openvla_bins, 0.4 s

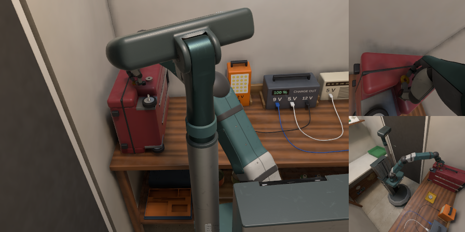R -155 -133 1224, 12 80 59, -56 -43 71, 10, tips 18 29 106, 18 64 108, 6 43 67. Base. Camera 1643, -10 -79 -61

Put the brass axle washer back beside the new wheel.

161 153 89 131 125 131 16 128 128 128 128 128 128 128 129 126 128 128 128
